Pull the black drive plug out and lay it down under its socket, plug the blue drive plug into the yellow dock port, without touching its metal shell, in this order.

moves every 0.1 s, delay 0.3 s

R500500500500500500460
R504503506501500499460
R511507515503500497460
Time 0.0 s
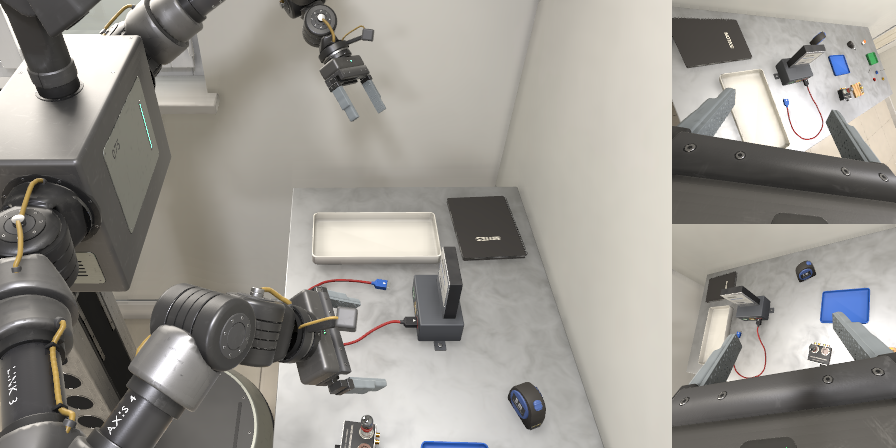C545 R507673369565567536527524407110e432639293 L514679519549562439447465423110e475587528

R517514529505500495460
R522519539507500493465
R521524547507500492500
R517527550507501492500
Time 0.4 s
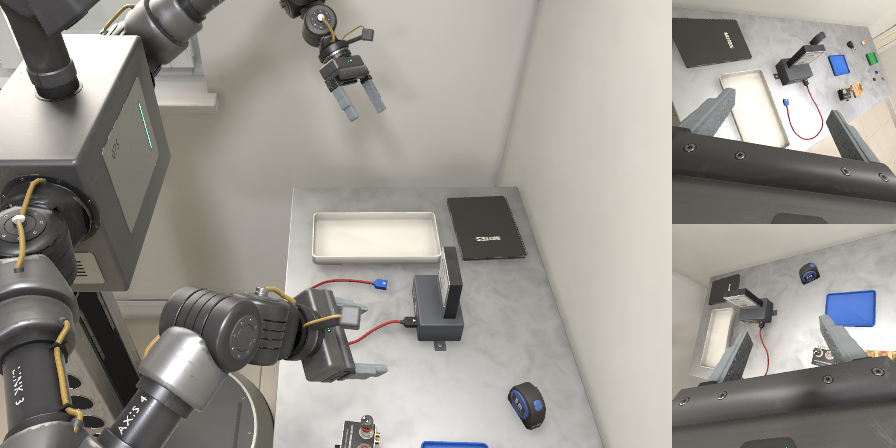C545 R510675375568563538527527408067e436642295 L514679519549562439447465423110e475587527

R512528550506501492500
R508531550505501493500
R505533549503502495500e523547533
R502535549501503496500
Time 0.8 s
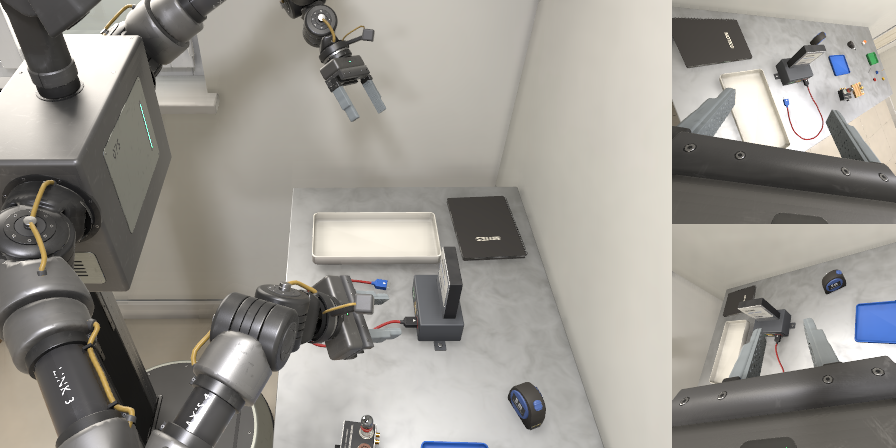C545 R518686394574552543530532410046e448656303 L514679519549562439447465423110e475587527

R500536547498504497500
R497539545495506499500
R496542542492507501500
R495544539490509503500
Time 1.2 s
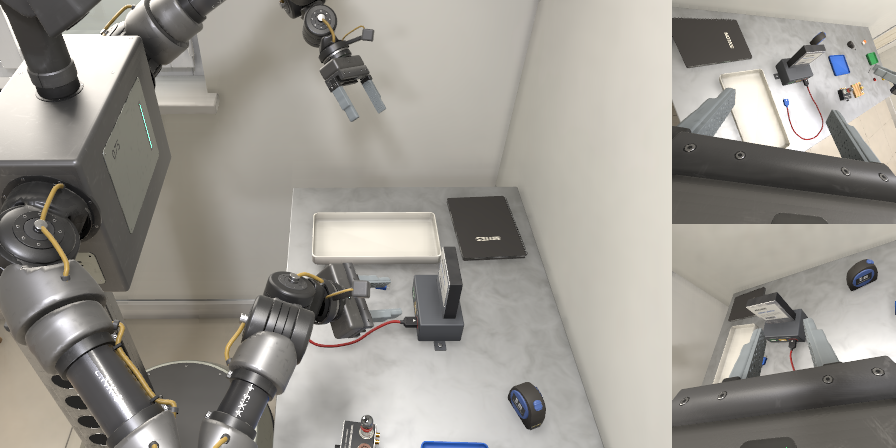C545 R519699412578548541528532409046e457675317 L514679519549562439447465423110e475587527

R494546534488510505500e507542557
R494545528486511507500e498546560
R496542519486511508500e489543556
R497539512487511509500e488536550
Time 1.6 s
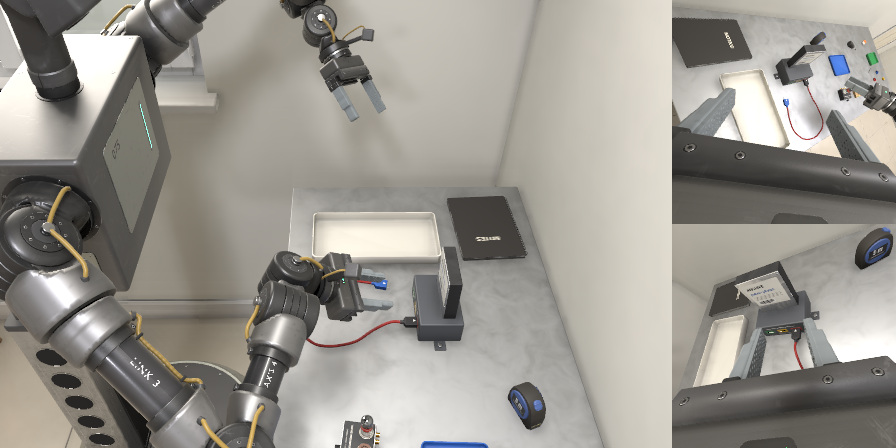C545 R518716428580555526517520404046e462693339 L514679519549562439447465423110e475587527

R498532506489509508500e489526538
R499523502492507507500e491517527
R500513500495504504500
R500505499498502502500
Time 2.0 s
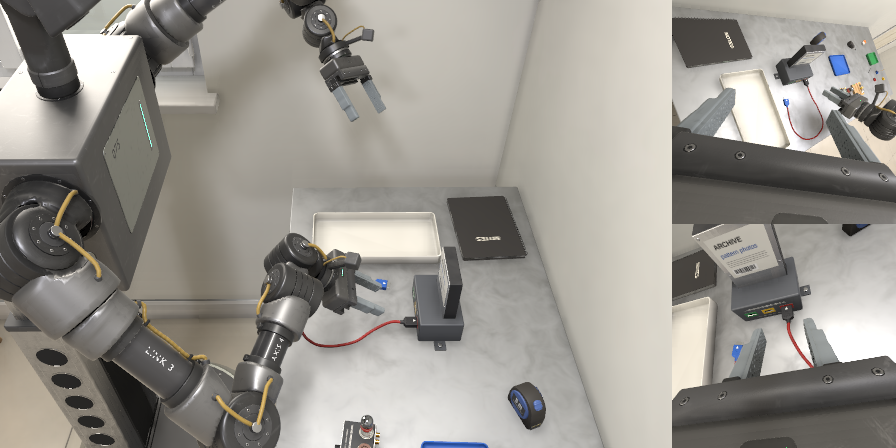C545 R517732434574567504502504400046e458707358 L514679520549562439447465423110e475587527

hold
hold
R501500500500500500497
R509506501
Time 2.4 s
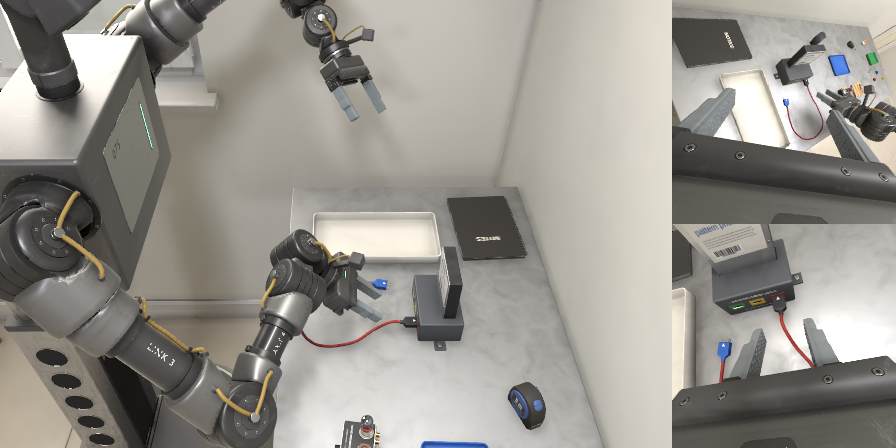C545 R517735434572570498498500400046e456710362 L514679519549562439447465423110e475587527

R518512502500499500500
R527518503
R530521503501498500500
R528520502
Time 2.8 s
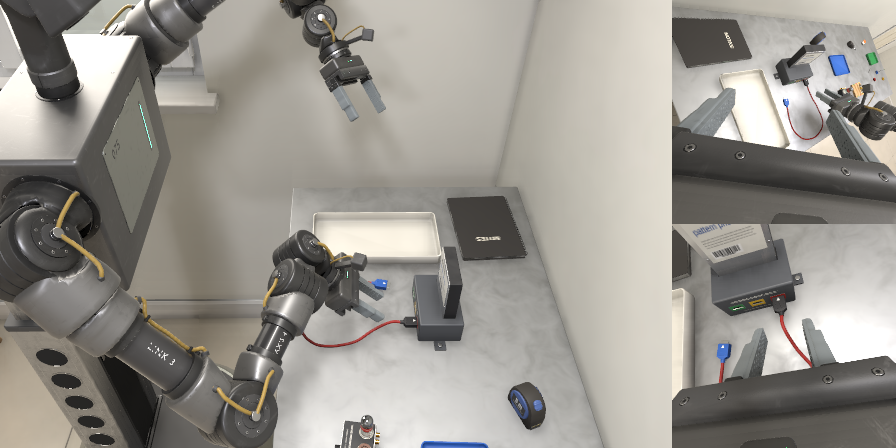C545 R520738434572570498498500400043e459708362 L514679519549562439447465423110e475587528

R523517500
R518514501
R514512501
R508507500
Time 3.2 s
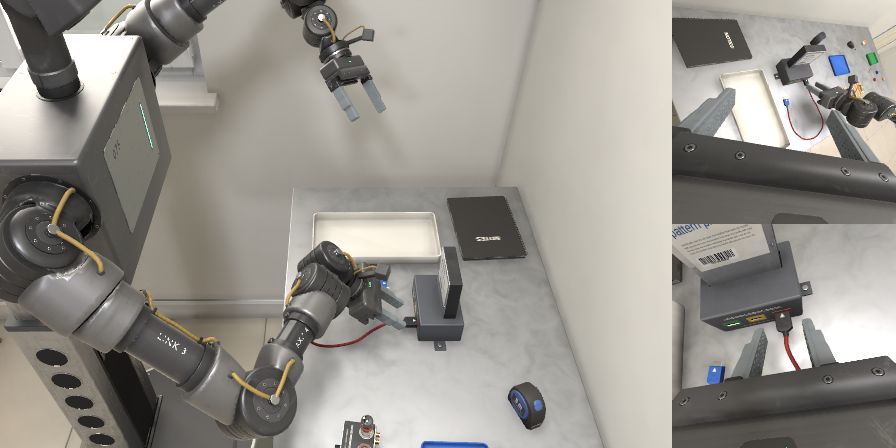C545 R531745435572570500500500400043e466701363 L514679519549562439447465423110e475587527

hold
R500500500
R499500500500500500460
R500500500500500500460
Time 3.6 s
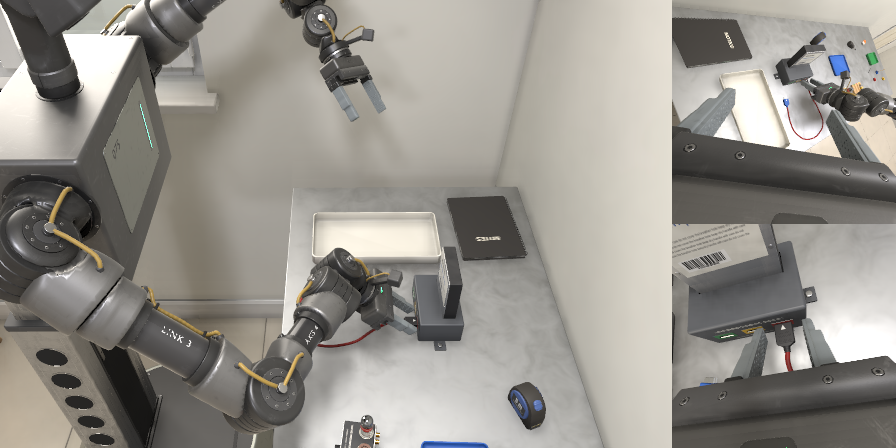C545 R535749435572570500500500400043e468699364 L514679519549562439447465423110e475587527

R500500500500500500460
R500500500500500500469
hold
hold
hold
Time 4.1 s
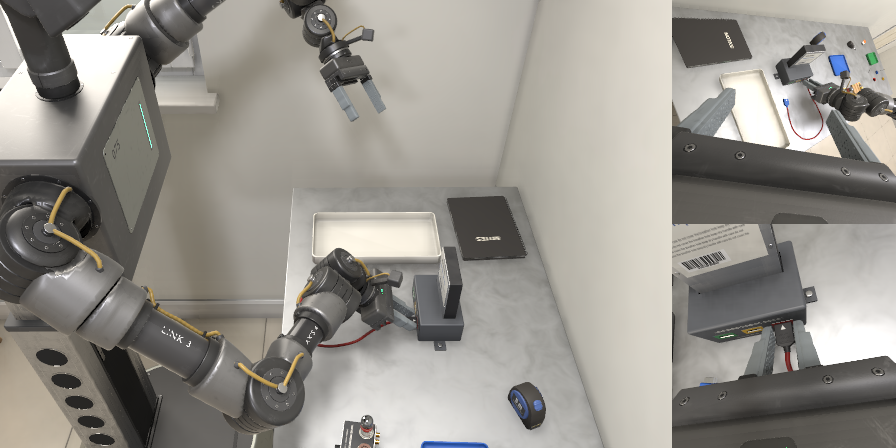C545 R535749435572570500500500400021e468699364 L514679519549562439447465423110e475587528

hold
R497500500
R494500500
R491500500
R487500500
R484502500
R482504500
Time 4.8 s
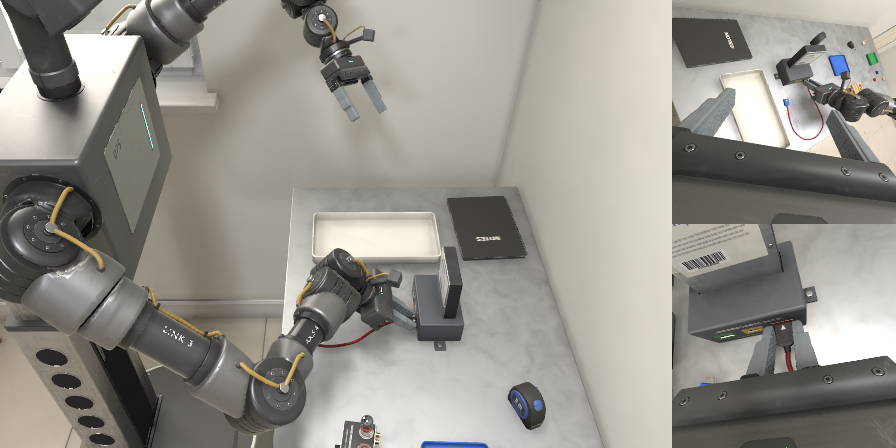C545 R535749435572569500500501400021e468698363 L514679520548562439447465423110e475587528

R488508500
R495511500
R499512500
R500510500
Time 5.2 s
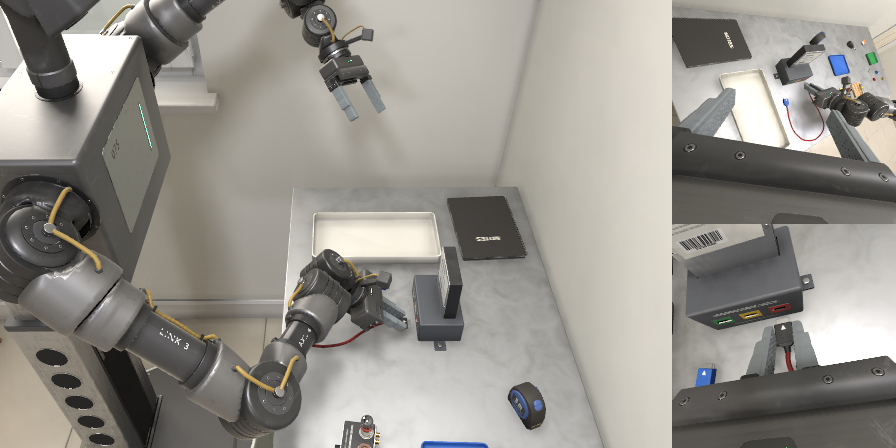C545 R529750435572570500500500400021e466700362 L513679519549562439447465423110e475587527

R499506500
hold
hold
hold
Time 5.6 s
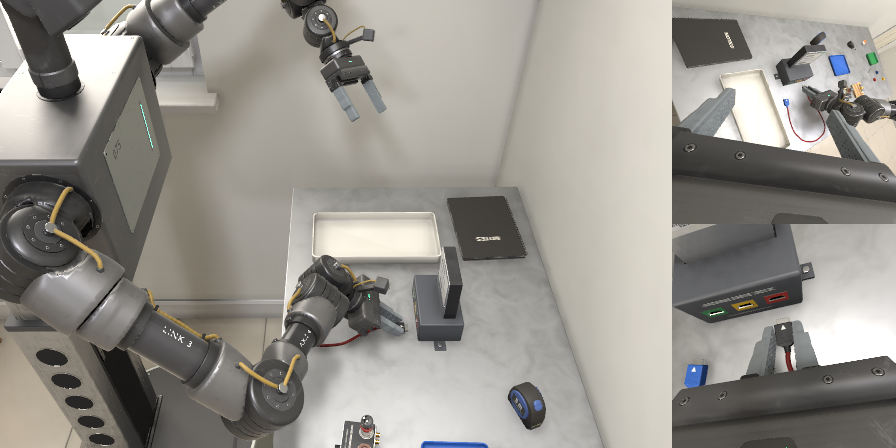C545 R529754435572570500500500400021e467699363 L514679519549562439447465423110e475587527

R500500500500500500521
hold
hold
hold
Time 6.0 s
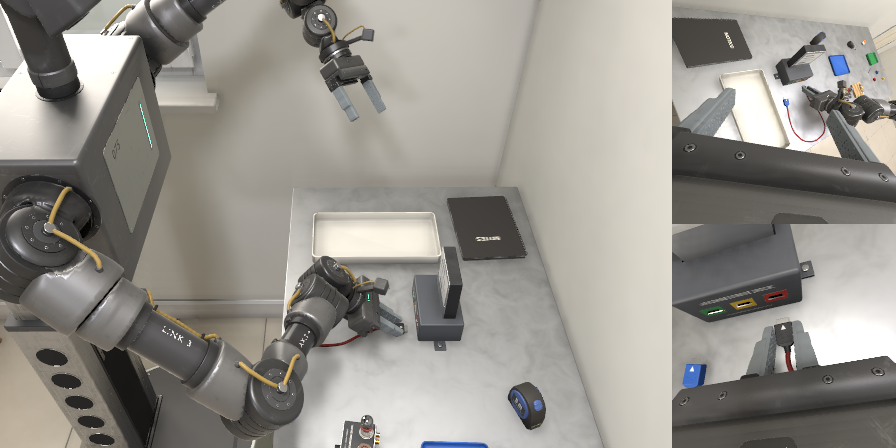C545 R529754435572570500500500400021e467699363 L514679519549562439447465423110e475587528

hold
hold
R499498500
R496489501
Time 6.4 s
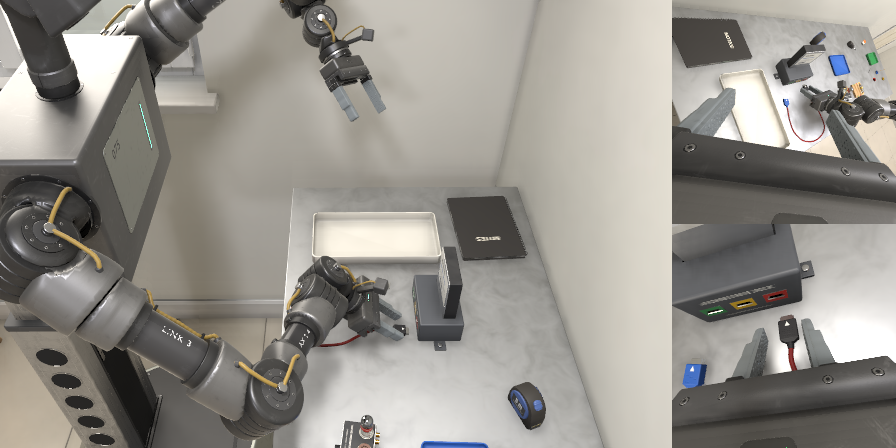C545 R529754435572570500500500400042e467699363 L514679519549562439447465423110e475587528

R492479503
R487473513500502500503
R483475526500505500500
R481486541500508500500
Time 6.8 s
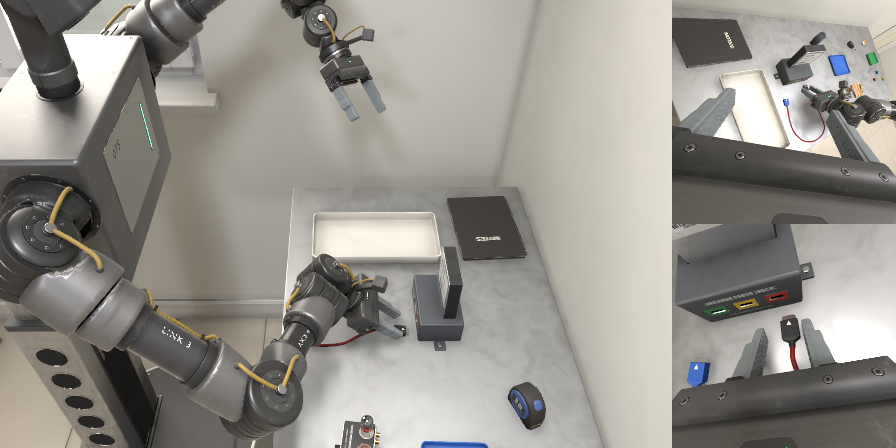C545 R527750435572570500500500400042e466700362 L514679519549562439447465423110e475587528

R482496550499509500500
R483502553499509500500
R484503549500509499500
R486502538500507499500
